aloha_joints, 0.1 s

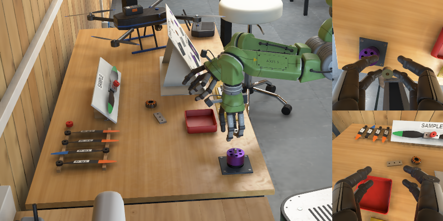R joints 5 -34 54 88 22 -67 105, 577 -232 123, 79 -3 -62, -4 -100 0, 71, tips 18 -43 147, 18 43 147, -18 43 147, -18 -43 147. L joints -17 -2 82 18 41 -121 145, 536 58 94, 1 0 -100, -7 -100 -1, 43, tips 19 29 147, 18 -29 147, -18 -18 145, -18 19 145. Torso joints 632. Base. Camera 1106 1453 994, -22 -85 -48, -96 27 -4
[-0.301, -0.030, 1.427, 0.322, 0.720, -2.117, 2.527, 0.34, 0.019, 0.029, 0.147, 0.018, -0.029, 0.147, -0.018, -0.018, 0.145, -0.018, 0.019, 0.145, 0.094, -0.590, 0.948, 1.542, 0.375, -1.168, 1.825, 0.56, 0.018, -0.043, 0.147, 0.018, 0.043, 0.147, -0.018, 0.043, 0.147, -0.018, -0.043, 0.147, 0.632, 0.000, 0.000, 0.000]

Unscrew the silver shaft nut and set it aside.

[-0.390, -0.028, 1.408, 0.338, 0.734, -2.135, 2.487, 0.34, 0.019, 0.029, 0.147, 0.018, -0.029, 0.147, -0.018, -0.007, 0.141, -0.018, 0.007, 0.142, 0.093, -0.593, 0.956, 1.539, 0.376, -1.170, 1.825, 0.57, 0.018, -0.043, 0.147, 0.018, 0.044, 0.147, -0.018, 0.044, 0.147, -0.018, -0.044, 0.147, 0.631, 0.000, 0.000, 0.000]
